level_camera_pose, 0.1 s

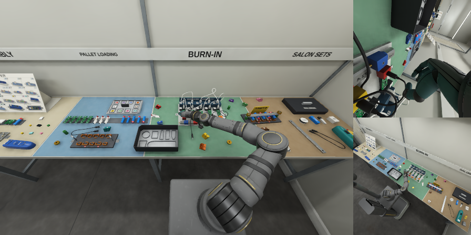R 57 607 598, -2 48 88, -100 -3 -1, 10, tips 14 24 90, 14 55 91, 5 36 62. Base. Head 0 48. Camera 698, 0 74 67, 100 0 0
R514652399498548588400497499010t500500500i500500500m500500500 B500500500 E500500

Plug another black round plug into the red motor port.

R515646396497560580400498498010t500500501m500500499
